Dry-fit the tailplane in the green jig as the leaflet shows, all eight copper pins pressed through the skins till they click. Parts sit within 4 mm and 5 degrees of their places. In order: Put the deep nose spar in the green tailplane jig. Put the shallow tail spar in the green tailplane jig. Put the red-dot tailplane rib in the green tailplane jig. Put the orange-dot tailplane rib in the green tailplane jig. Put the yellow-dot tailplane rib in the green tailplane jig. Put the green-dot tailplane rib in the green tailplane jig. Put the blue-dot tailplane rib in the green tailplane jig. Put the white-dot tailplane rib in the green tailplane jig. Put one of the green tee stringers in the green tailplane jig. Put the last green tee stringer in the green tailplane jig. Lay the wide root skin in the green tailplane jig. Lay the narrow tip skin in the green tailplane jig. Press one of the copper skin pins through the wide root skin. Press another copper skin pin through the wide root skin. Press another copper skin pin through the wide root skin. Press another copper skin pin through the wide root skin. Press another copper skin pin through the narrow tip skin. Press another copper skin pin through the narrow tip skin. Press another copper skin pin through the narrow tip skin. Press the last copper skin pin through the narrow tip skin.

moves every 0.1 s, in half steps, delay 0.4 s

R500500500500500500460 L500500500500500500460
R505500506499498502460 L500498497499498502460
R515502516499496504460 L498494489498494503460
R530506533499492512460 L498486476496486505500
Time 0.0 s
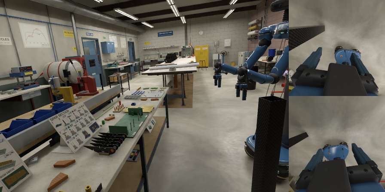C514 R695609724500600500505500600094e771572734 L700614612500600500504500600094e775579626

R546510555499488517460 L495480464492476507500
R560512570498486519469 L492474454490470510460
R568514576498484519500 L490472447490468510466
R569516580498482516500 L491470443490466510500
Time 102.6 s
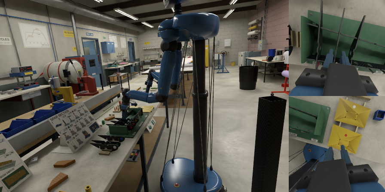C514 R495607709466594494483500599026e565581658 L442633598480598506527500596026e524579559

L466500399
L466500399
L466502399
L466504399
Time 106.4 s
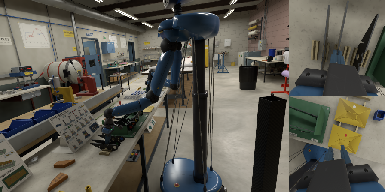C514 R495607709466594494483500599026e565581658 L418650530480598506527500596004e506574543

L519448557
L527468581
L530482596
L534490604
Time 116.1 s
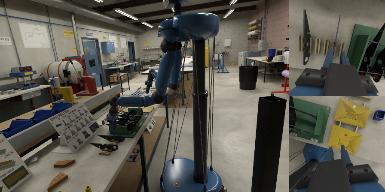C514 R495607709466594494483500599026e565581658 L425636551480598505527500596026e516578550

L500540497
L500524500
L502512501
L502504501
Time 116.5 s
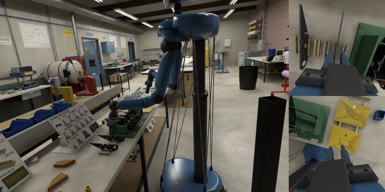C514 R495607709466594494483500599026e565581658 L424645549480598505527500596026e515578549

hold
L500500500
hold
hold
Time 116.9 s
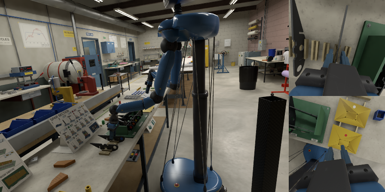C514 R495607709466594494483500599026e565581658 L424651549480598505527500596026e514577549

hold
L500500500500500500474
hold
hold
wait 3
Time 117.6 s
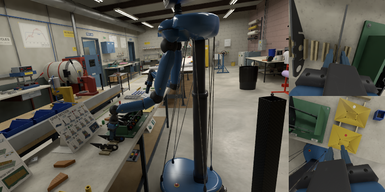C514 R495607709466594494483500599026e565581658 L424652549480598505527500596025e514577549

L501494498
L501486498
L500470500
L500450500
L502432504
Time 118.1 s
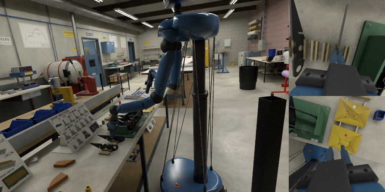C514 R495607709466594494483500599026e565581658 L424652549480598505527500596004e514577549

L503420512
L510428530
L519448555
L526468578
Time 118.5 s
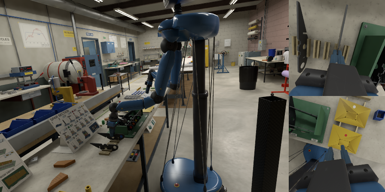C514 R495607709466594494483500599026e565581658 L424645549480598505527500596004e515578549

L531482594
L533490603
L534492604
L533492603
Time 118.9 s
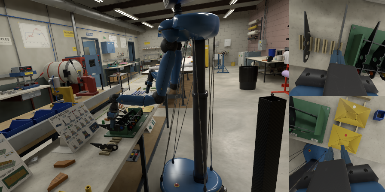C514 R495607709466594494483500599026e565581658 L426630555480598505526500596004e518578551

L533492603
L533494603
L533496605
L533500605
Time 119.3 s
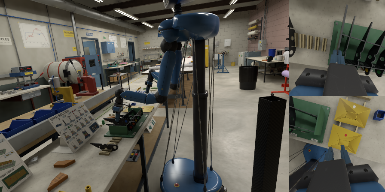C514 R495607709466594494483500599026e565581658 L433627577480598505526501596004e522579555

L534504604
L534506601
L533506603
L534506604
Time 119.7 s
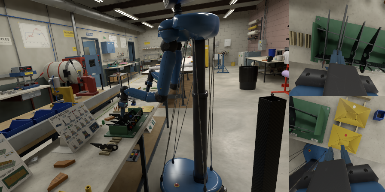C514 R495607709466594494483500599026e565581658 L441626600480598505526501596004e523579560

L534506604
L532506600
L530506593
L524504574
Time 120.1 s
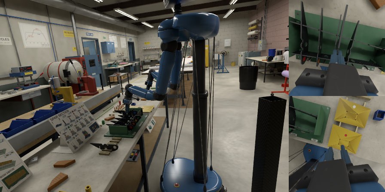C514 R495607709466594494483500599026e565581658 L448627623480598505526501596004e520577568

L515502549
L509500524
L504498508
hold
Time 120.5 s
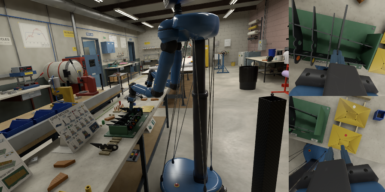C514 R495607709466594494483500599026e565581658 L455629644480598505526501596004e517573579

hold
L500500500
hold
hold
